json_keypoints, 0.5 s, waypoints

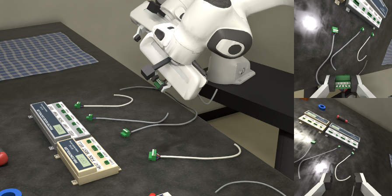R 632 -201 204, 85 -9 -52, 11 -93 34, 36. L 721 -30 150, 16 -52 -84, 9 -84 54, 24. Camera 1433 773 598, -58 -70 -42, -76 65 -2
{"right": {"points": [529.6, -190.1, 266.1, 628.6, -175.0, 194.4, 634.8, -227.0, 213.6]}, "left": {"points": [701.6, 32.6, 250.6, 723.2, -48.4, 161.9, 719.2, -11.3, 138.1]}}

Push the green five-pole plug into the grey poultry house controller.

{"right": {"points": [530.7, -87.3, 260.2, 628.8, -55.8, 192.6, 648.6, -96.3, 225.5]}, "left": {"points": [718.4, 175.2, 272.0, 710.0, 73.0, 208.9, 702.0, 84.5, 194.5]}}
